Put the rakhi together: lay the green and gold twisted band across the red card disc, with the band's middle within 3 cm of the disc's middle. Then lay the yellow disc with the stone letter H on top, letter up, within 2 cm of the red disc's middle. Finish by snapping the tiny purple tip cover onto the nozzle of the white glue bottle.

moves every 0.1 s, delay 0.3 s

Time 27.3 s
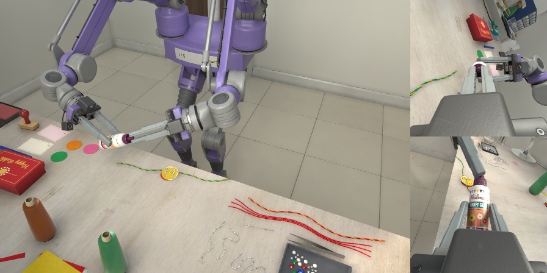C537 R444636418576537446451476416034e432565534 L455629413405532494468414541008e529551498

hold
L502499499
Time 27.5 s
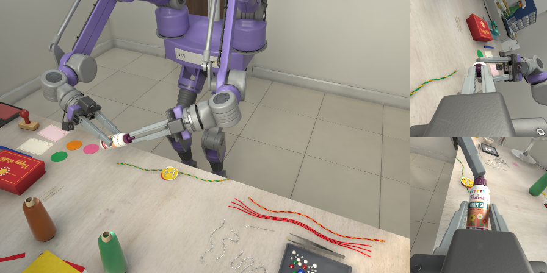C537 R445635417576536446451477416034e432565534 L456629413405532494468414541010e529551498

L508495497
R500500499501501501500 L516489494500500500508
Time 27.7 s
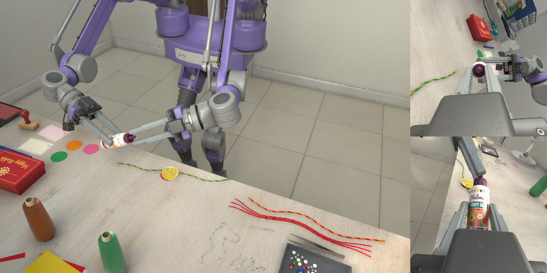C537 R445635417576535446451477416034e432565534 L456629413405532494469414541020e529551498

R500500494502503502500 L521478491
R501501488504507503500 L522469491500500500515
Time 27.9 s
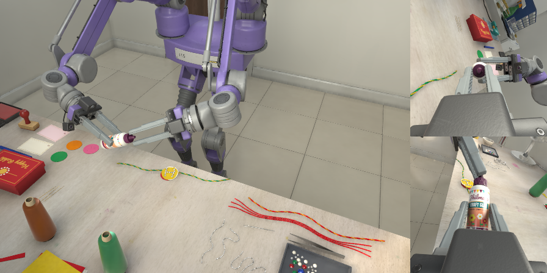C537 R445635417576535446451477416034e432565534 L456629412405532494468414541020e529551498

R500502482507511506500 L518467493
R500502478508513507500 L511472496
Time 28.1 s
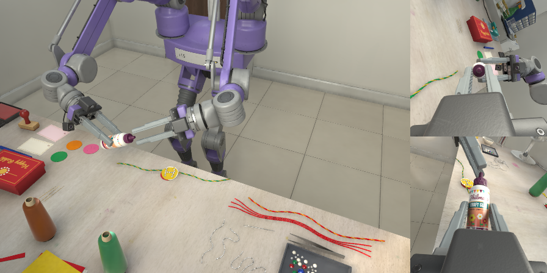C537 R445635417576536446451477416034e432565534 L459626411405532494468414540020e531550498

R501502476508514507500 L505484498
R500502475508514508500 L501495499
